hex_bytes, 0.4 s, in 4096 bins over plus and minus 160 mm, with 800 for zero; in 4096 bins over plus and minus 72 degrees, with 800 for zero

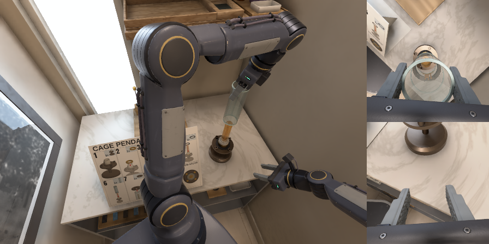R 331 703 313, -48 71 52, 73 0 68, 50. L 188 391 466, -23 96 18, 59 -1 81, 59. Base. Head 54 50. Camera 1541, 0 77 64, 100 0 0

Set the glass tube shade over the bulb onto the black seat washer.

8008008008008008008B57A17FB9058158028067CC800800800800800
